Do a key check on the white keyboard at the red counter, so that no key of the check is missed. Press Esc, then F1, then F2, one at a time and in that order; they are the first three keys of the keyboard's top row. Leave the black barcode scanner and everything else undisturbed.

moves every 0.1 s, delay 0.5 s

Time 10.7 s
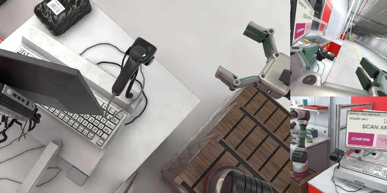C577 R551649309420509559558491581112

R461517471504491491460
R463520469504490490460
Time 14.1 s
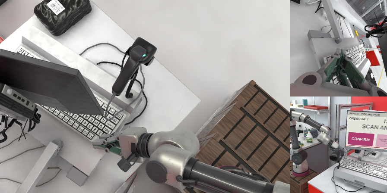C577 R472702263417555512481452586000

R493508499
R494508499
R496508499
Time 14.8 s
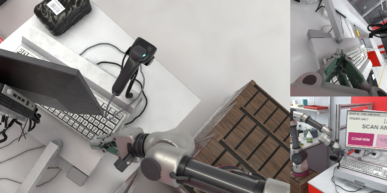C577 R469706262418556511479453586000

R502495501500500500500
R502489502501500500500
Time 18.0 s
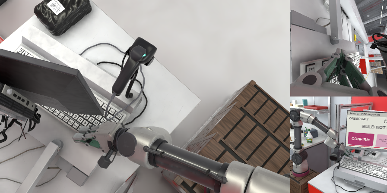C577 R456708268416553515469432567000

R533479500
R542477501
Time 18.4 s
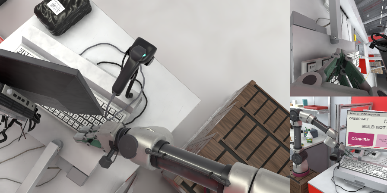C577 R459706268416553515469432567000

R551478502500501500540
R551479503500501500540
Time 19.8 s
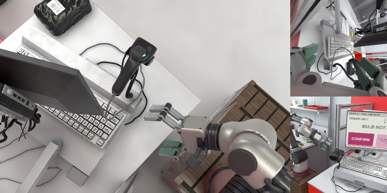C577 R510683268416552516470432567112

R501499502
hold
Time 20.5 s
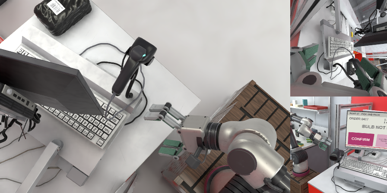C577 R509683268416552516470432567112

hold
hold
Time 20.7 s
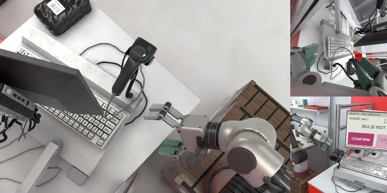C577 R509683268416552516470432567112

hold
hold
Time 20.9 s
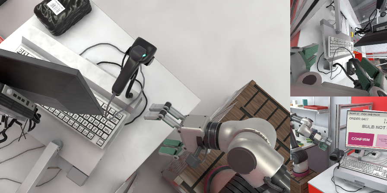C577 R509683268416552516470432567112

hold
hold
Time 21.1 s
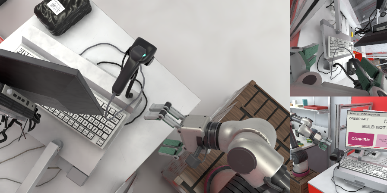C577 R509683268416552516470432567112

hold
hold
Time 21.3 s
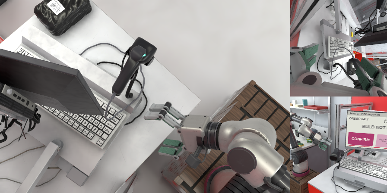C577 R509683268416552516470432567112

done
